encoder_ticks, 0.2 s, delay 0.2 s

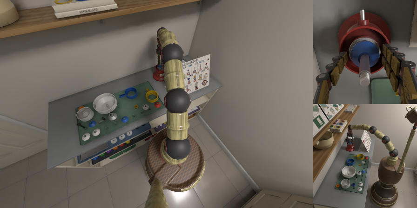R joints 37 45 13 49 0 73 -112, 659 -467 150, 0 0 -100, -97 25 0, 70. Torso joints 143. Base. Camera 31 140 821, 40 -35 -85, -66 -75 0
2465,2561,2200,2601,2048,2877,770,70,143,0,0,2048

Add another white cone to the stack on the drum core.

2461,2537,2192,2608,2048,2900,782,70,143,0,0,2048
